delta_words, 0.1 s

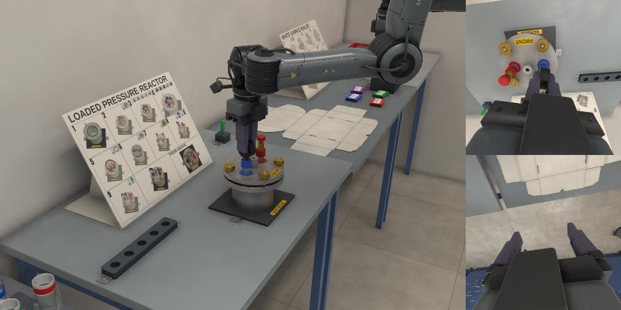R 480 411 1592, 0 100 0, 47 0 88, 94. L 38 509 1122, 0 100 0, -70 0 -71, 17. Base. Camera 1510, 0 43 90, 100 -1 0

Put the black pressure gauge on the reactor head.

R right 0 L down 2 away 1 cw 15 open 21
